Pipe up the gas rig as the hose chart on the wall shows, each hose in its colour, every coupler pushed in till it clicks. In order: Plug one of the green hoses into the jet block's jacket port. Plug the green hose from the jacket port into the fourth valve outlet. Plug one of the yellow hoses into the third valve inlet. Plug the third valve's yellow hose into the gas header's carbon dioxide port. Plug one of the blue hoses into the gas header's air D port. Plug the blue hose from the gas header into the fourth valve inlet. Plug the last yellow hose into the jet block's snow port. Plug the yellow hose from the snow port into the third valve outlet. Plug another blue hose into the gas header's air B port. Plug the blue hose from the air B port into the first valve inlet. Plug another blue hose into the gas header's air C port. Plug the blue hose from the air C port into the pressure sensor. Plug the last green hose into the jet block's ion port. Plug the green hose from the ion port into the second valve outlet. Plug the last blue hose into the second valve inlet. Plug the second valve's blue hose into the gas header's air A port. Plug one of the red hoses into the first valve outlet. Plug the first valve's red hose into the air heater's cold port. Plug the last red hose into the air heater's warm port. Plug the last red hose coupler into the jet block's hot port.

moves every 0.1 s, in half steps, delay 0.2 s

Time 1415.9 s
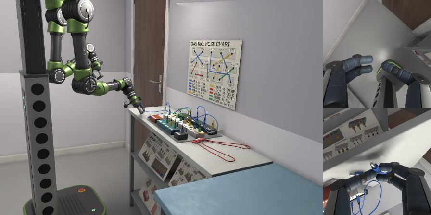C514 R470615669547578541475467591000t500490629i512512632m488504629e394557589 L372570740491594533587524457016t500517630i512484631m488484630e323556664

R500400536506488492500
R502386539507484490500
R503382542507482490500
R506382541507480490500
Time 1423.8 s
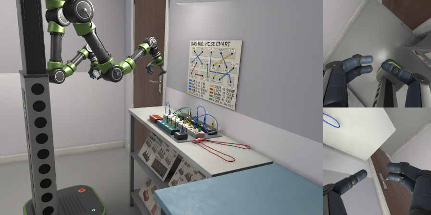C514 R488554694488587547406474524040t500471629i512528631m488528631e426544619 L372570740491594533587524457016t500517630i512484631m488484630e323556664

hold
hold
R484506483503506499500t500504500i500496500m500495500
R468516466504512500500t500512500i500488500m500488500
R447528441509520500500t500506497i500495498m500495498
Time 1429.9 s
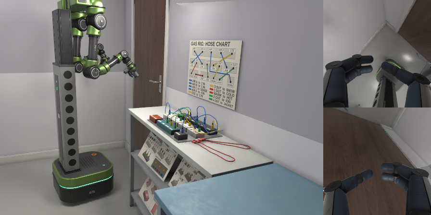C514 R438574818517578561424471558016t500483629i512516631m488516631e364556732 L352570897491594533587524457016t500517630i512484631m488484630e304556822

hold
hold
hold
hold
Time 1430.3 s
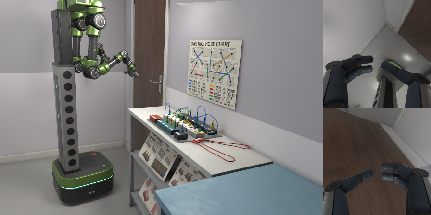C514 R438574819517578561424471558016t500483629i512516631m488516631e365557732 L353570898491594533587524457016t500517630i512484631m488484630e305556822

hold
R499500497 L499500497
R500506500e500506500 L500506500e500506500
R500514500e500514500 L500514500e500514500
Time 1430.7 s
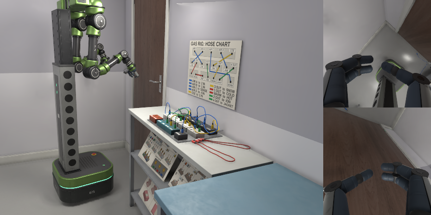C514 R438574819517578561424471558016t500483629i512516631m488516631e365557733 L353570898491594533587524457016t500517630i512484631m488484630e305556822

R498522499e500524500 L498522499e500524500
R498530499e500532500 L498530499e500534500
R498538499e500540500 L496538498e500542500
R498546499e500548500 L498546499e500548500
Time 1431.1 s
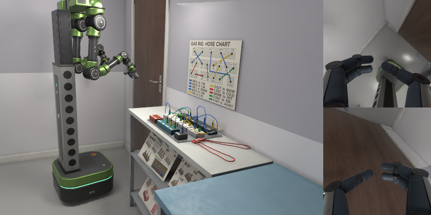C514 R438577819517578561424471558016t500483629i512516631m488516631e365560733 L353573898491594533587524457016t500517630i512484631m488484630e305559822

R498554499e498552499 L499554497e499552497
R498560499e497554496 L499562497e497554496
R499566497e497554496 L499566497e496554494
R499560497e499554497 L498560499e497554496
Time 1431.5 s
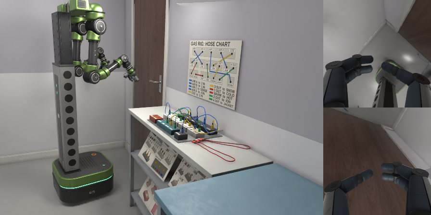C514 R438585819517578561424471558016t500483629i512516631m488516631e365565733 L353581898491594533587524457016t500517630i512484631m488484630e304565822

R499556497e498554499 L498554499e500554500
R498554499e500554500 L498554499e500554500
R498554499e500554500 L498554499e500554500
R498552499e500554500 L498552499e500554500
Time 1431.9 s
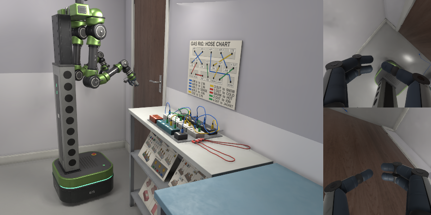C514 R438595819517578561424471558016t500483629i512516631m488516631e364574732 L353591898490594533587524457016t500517630i512484631m488484630e304574822

R498552499e500554500 L498552499e500554500
R498550499e500554500 L498550499e501554503
R498554499e500554500 L498554499e500554500
R499552497e500554500 L498552499e500554500
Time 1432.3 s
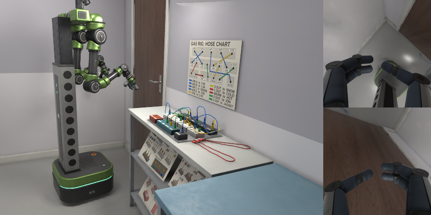C514 R438604819517578561424471558016t500483629i512516631m488516631e364583732 L353600898491594533587524457016t500517630i512484631m488484630e304583822

R499552497e500554500 L498552499e500554500
R499550497e500554500 L499550497e501554503
R498554499e500554500 L501554498e500554500
R498554499e500554500 L501554498e500554500
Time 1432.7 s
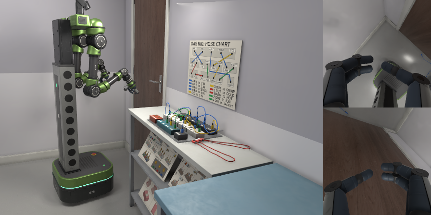C514 R438613819517578561424471558016t500483629i512516631m488516631e364592732 L353609898491594533587524457016t500517630i512484631m488484630e304592822

R498554499e500554500 L498554499e500554500
R498552499e500554500 L498552499e500554500
R498552499e500554500 L498552499e500554500
R498552499e500554500 L498552499e500554500
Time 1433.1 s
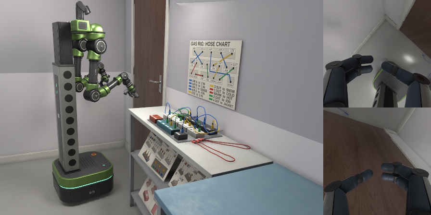C514 R438622819517578561424471558016t500483629i512516631m488516631e364601732 L353618898491594533587524457016t500517630i512484631m488484630e304601822

R498552499e500554500 L498552499e502554501
R498554499e500554500 L498554499e500554500
R498554499e500554500 L498554499e500554500
R499552497e500554500 L499552497e500554500
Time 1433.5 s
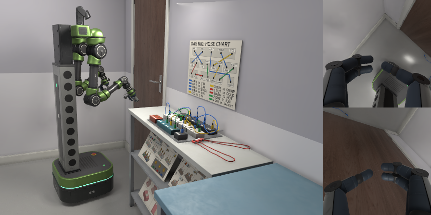C514 R438631819517578561424471558016t500483629i512516631m488516631e364612732 L353627898491594533587524457016t500517630i512484631m488484630e304612822

R499554497e500554500 L499554497e500554500
R499552497e500554500 L501552498e500556500
R498554499e500554500 L500554500e500556500
R500552500e502554501 L500552500e501556503
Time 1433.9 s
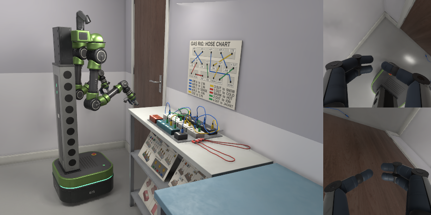C514 R438640819517578561424471558016t500483629i512516631m488516631e364621732 L353636898491594533587524457016t500517630i512484631m488484630e304621821

R500552500e502554501 L498552499e502554501
R500552500e502554501 L498552499e500554500
R498552499e500554500 L498552499e500554500
R498554499e500554500 L498554499e500554500
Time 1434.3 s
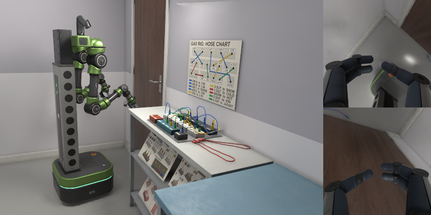C514 R438649819517578561424471558016t500483629i512516631m488516631e364630732 L353645898491594533587524457016t500517630i512484631m488484630e304630822

R498554499e500554500 L498554499e500554500
R498554499e500554500 L498554499e500554500
R498552499e500554500 L498552499e500554500
R498552499e500554500 L498552499e500554500
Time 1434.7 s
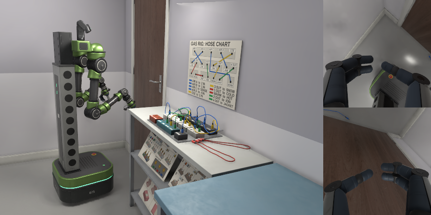C514 R438657819517578561424471558016t500483629i512516631m488516631e364636732 L353653898491594533587524457016t500517630i512484631m488484630e304636822

R499552497e500554500 L499552497e500554500
R501552498e500554500 L501552498e502554501
R501548498e501554503 L501548498e501554503
R500542500e503554504 L500542500e504554506
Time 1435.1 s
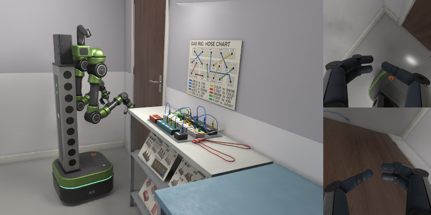C514 R438666819517578561424471558016t500483629i512516631m488516631e364645732 L353662898491594533587524457016t500517630i512484631m488484630e304645822

R498534499e503548504 L498534499e504548506
R498524499e503536504 L498526499e503536504
R498516499e502522501 L498516499e501522503
hold
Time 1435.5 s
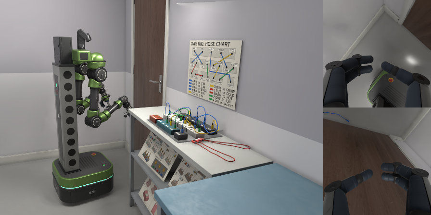C514 R438673819517578561424471558016t500483629i512516631m488516631e365655733 L353669898491594533587524457016t500517630i512484631m488484630e305655822

hold
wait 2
R500502500 L498504499
R500508500e500508500 L498508499e498508499
R500518500e500518500 L498518499e500518500
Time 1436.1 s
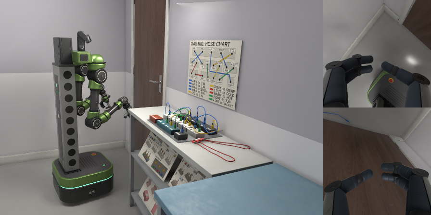C514 R438674819517578561424471558016t500483629i512516631m488516631e365657733 L353670898491594533587524457016t500517630i512484631m488484630e305657823

R498528499e500530500 L499528497e500530500
R498538499e500540500 L501538498e500540500
R498546499e500548500 L501548498e500548500
R498556499e498552499 L500556500e499552497
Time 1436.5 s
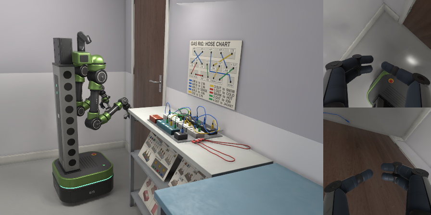C514 R438677819517578561424471558016t500483629i512516631m488516631e365659733 L353673898491594533587524457016t500517630i512484631m488484630e305659822

R500566500e497554496 L498566499e496554494
R500566500e497554496 L498564499e496554494
R501560498e498554499 L498560499e497554496
R499554497e498554499 L500554500e500554500
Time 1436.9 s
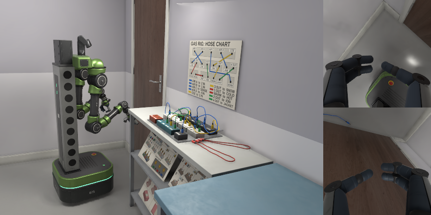C514 R438687819517578561424471558016t500483629i512516631m488516631e365669732 L353683898491594533587524457016t500517630i512484631m488484630e304669822

R499552497e500554500 L500552500e500554500
R498554499e500554500 L500554500e500554500
R498552499e500554500 L498552499e500554500
R498554499e500554500 L498554499e500554500
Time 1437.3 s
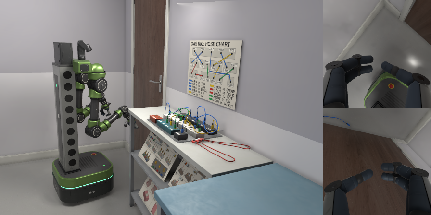C514 R438696819517578561424471558016t500483629i512516631m488516631e364678732 L353692898491594533587524457016t500517630i512484631m488484630e304678822

R498552499e500554500 L498552499e500554500
R500552500e500554500 L500552500e500554500
R500550500e502554501 L500550500e500554500
R500554500e500554500 L500554500e500554500
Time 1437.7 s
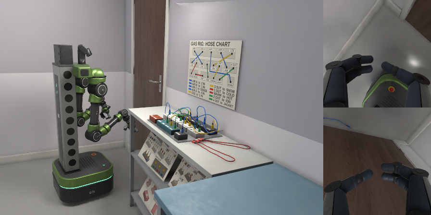C514 R438704819517578561424471558016t500483629i512516631m488516631e364685732 L353700898491594533587524457016t500517630i512484631m488484630e304684822

R498554499e500554500 L498554499e500554500
R498554499e500554500 L498554499e500554500
R498550499e500554500 L498550499e500554500
R500552500e500554500 L501552498e500554500
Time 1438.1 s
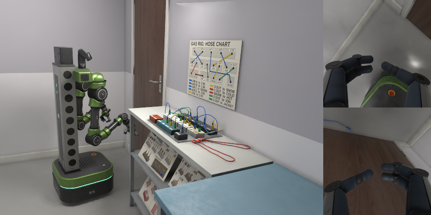C514 R438713819517578561424471558016t500483629i512516631m488516631e364693732 L353709898491594533587524457016t500517630i512484631m488484630e304693822

R500552500e500554500 L501552498e500554500
R500552500e500554500 L500552500e500554500
R499552497e500554500 L498552499e500554500
R499554497e500554500 L498554499e500554500
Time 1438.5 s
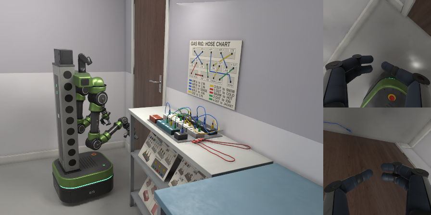C514 R438722819517578561424471558016t500483629i512516631m488516631e364702732 L353718898491594533587524457016t500517630i512484631m488484630e304702822

R498556499e500556500 L498554499e500556500
R500554500e500556500 L500554500e500556500
R500554500e500556500 L500554500e500556500
R500554500e500556500 L500554500e500554500
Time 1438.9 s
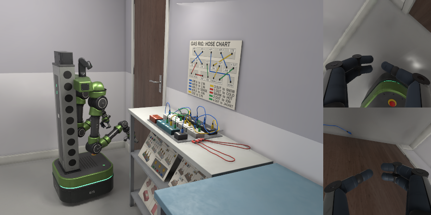C514 R438731819517578561424471558016t500483629i512516631m488516631e364711732 L353727898491594533587524457016t500517630i512484631m488484630e304711822

R500554500e500554500 L500554500e500554500
R500552500e500554500 L498552499e500554500
R498552499e500554500 L498552499e500554500
R498550499e500554500 L498552499e500554500
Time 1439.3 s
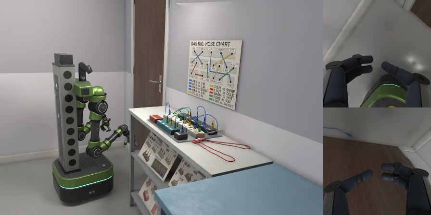C514 R438740819517578561424471558016t500483629i512516631m488516631e364720732 L353736898491594533587524457016t500517630i512484631m488484630e304720822

R498548499e502554501 L500548500e501554503
R500542500e503554504 L500542500e504554506
R500532500e503546504 L500532500e504546506
R500522500e503532504 L501522498e503532504
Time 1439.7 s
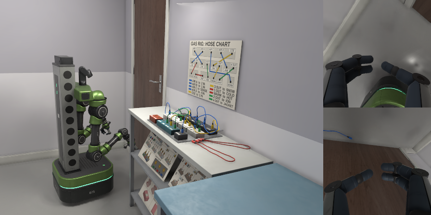C514 R438749819517578561424471558016t500483629i512516631m488516631e365731732 L352745898491594533587524457016t500517630i512484631m488484630e304731822

hold
hold
L498502499
hold
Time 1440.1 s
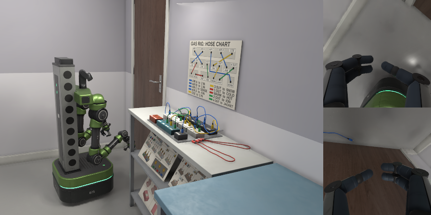C514 R438753819517578561424471558016t500483629i512516631m488516631e365735733 L353748898491594533587524457016t500517630i512484631m488484630e305735823

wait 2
R514532503 L500500500
R530562507
R543588508
R547596508
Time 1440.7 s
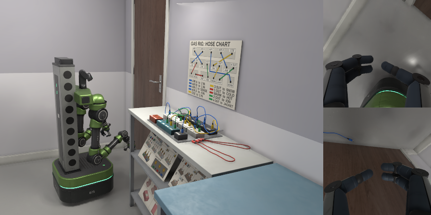C514 R439755819516578561424471558016t500483629i512516631m488516631e365735733 L353749898491594533587524457016t500517630i512484631m488484630e305735822

R546598508
R546598508
R545598509
R546596510
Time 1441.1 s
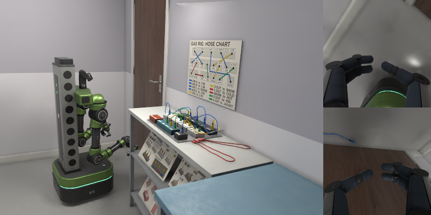C514 R446769821516578561424471558016t500483629i512516631m488516631e366735735 L353749898491594533587524457016t500517630i512484631m488484630e305735823

R546598510
R546596510
R545598509
R545596509
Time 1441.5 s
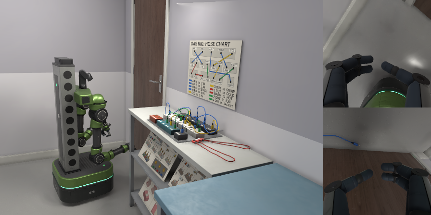C514 R453785822516578561424471558016t500483629i512516631m488516631e369736739 L353749898491594533587524457016t500517630i512484631m488484630e305735823

R544598511
R544596511
R544596511
R543596513
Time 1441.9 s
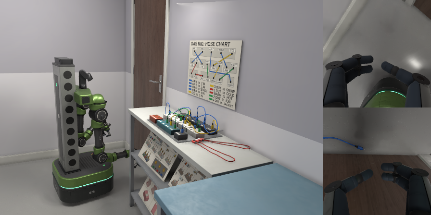C514 R461801824516578561424471558016t500483629i512516631m488516631e375736744 L353749898491594533587524457016t500517630i512484631m488484630e305735823

R543598513
R540592514
R527566509
R513534505
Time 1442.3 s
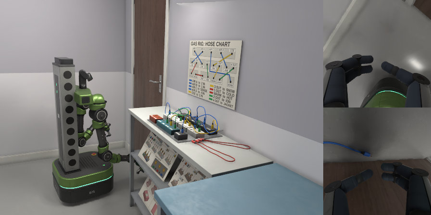C514 R469820827516578561424471558016t500483629i512516631m488516631e388734755 L353749898491594533587524457016t500517630i512484631m488484630e305735822

hold
hold
R500500500
hold
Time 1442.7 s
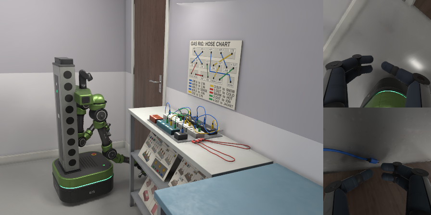C514 R472826827517578561424471558016t500483629i512516631m488516631e391733757 L353749898491594533587524457016t500517630i512484631m488484630e305735822

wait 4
R501498503
hold
hold
hold
R503506504500494500500
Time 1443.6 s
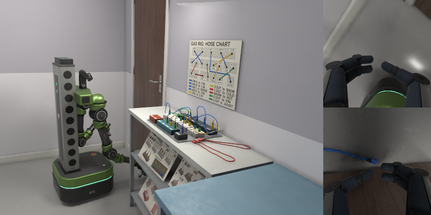C514 R472826828517578561424471558016t500483629i512516631m488516631e392733758 L353749898491594533587524457016t500517630i512484631m488484630e305735822

R505516507500488500500
R507524508501482498500
R505526507501480498500
R501522503
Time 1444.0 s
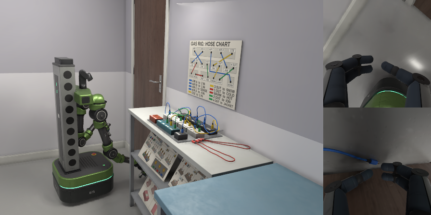C514 R472828829513578561421471554016t500483629i512516631m488516631e395732760 L353749898491594533587524457016t500517630i512484631m488484630e305735822

R502516501500492500500
R500510500
R500506500
R500504500
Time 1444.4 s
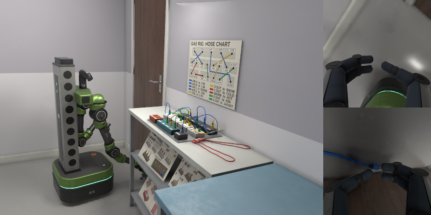C514 R472831829510578562417471549016t500483629i512516631m488516631e398731761 L353749898491594533587524457016t500517630i512484631m488484630e305735822

hold
hold
hold
R500498500
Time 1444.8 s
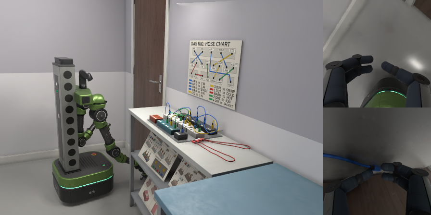C514 R473832829510578562417471548016t500483629i512516631m488516631e399730762 L353749898491594533587524457016t500517630i512484631m488484630e305735822

hold
hold
R500502500
hold
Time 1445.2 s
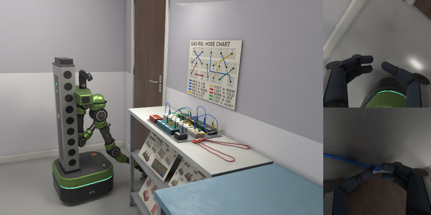C514 R473832829510578562417471548016t500483629i512516631m488516631e399730762 L353749898491594533587524457016t500517630i512484631m488484630e305735822

hold
hold
hold
R500500500
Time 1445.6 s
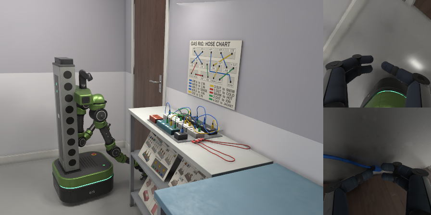C514 R473833829510578562417471548016t500483629i512516631m488516631e399730763 L353749898491594533587524457016t500517630i512484631m488484630e305735822

R500502500
hold
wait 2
R500502500501498503500t500504500i500496500m500496500
R503502504i500495500m500495500
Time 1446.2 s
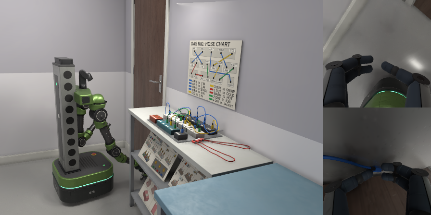C514 R473833829510578562417471548015t500483629i512516631m488516631e400730763 L353749898491594533587524457016t500517630i512484631m488484630e305735822

R504504505502498505500t500504501i500495500m500495500
R504502505502498505500t500504501i500495500m500495500
R505504503501496507500t500499501i500499500m500495500
R505504503m500495500
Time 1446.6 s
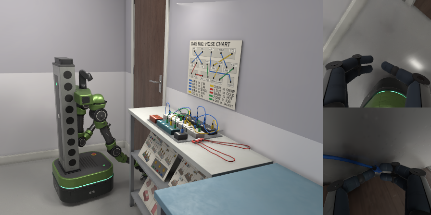C514 R473833830508578563417470547007t500488629i512513631m488511631e402729764 L353749898491594533587524457016t500517630i512484631m488484630e305735822

R504504505500498504500t500499500m500497499
Rt500502500i500497499m500500499
hold
hold
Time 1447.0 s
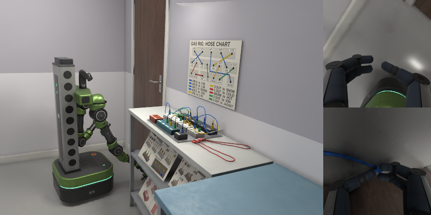C514 R474834830504578563418467546004t500489628i512513631m488507631e404728765 L353749898491594533587524457016t500517630i512484631m488484630e305735822

hold
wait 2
Rt500503499i500494498m500498499
Rt500506497i500491497m500496498
Rt500509495i500489496m500494497
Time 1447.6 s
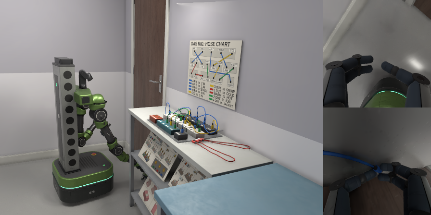C514 R474834830504578563418467546003t500490628i512514630m488508630e405728765 L353749898491594533587524457016t500517630i512484631m488484630e305735822

R500500500i500489496m500495497
R500494500i500490496
R500488500t500506497i500489496m500498500
R496478500i500487494
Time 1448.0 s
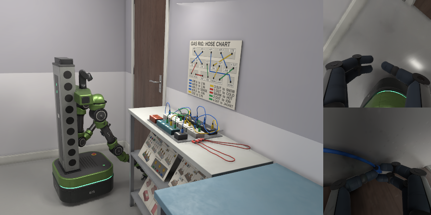C514 R474834830504578563418467546000t500493627i512514630m488504628e405728765 L353749898491594533587524457016t500517630i512484631m488484630e305735822

R492470498t500502500i500490495m500499500
R485470495t500500501i500492495m500501500
R484474492t500501500i500491495
R488482494t500501500i500492496
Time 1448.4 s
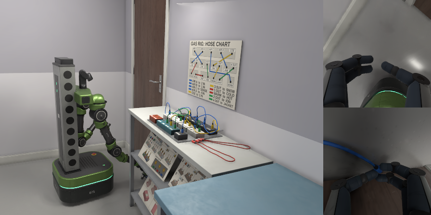C514 R473830830504578563418467546000t500492628i512513632m488503628e399730762 L353749898491594533587524457016t500517630i512484631m488484630e305735822

hold
hold
hold
hold
